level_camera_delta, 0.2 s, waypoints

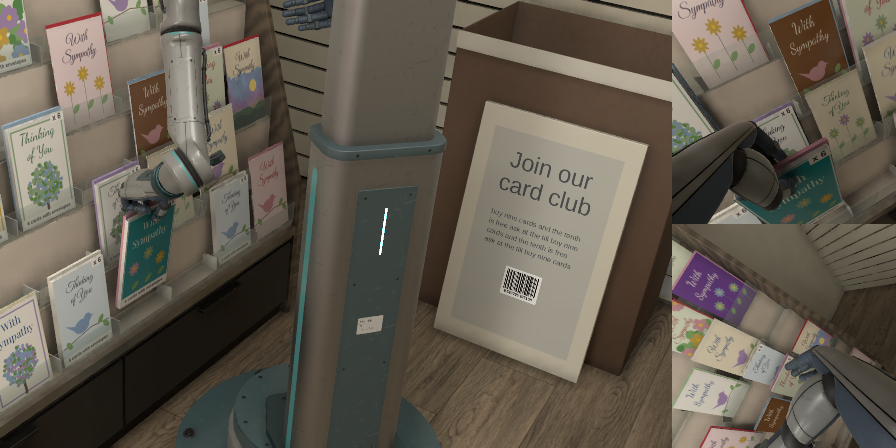R -34 452 1760, -94 14 -32, -21 48 85, 93, tips 15 -10 122, 21 103 119, 4 105 123, -13 105 119, -28 101 98. L -261 806 1512, -1 94 33, 85 19 -50, 9, tips 15 -36 123, 22 -60 122, 3 -59 123, -9 -32 78, -19 -32 70. Camera 1307, 5 46 88, 99 -10 0

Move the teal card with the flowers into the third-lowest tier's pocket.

R500501500 L511456494504500506491t501485494i499507499m501508497r500500500l501500500
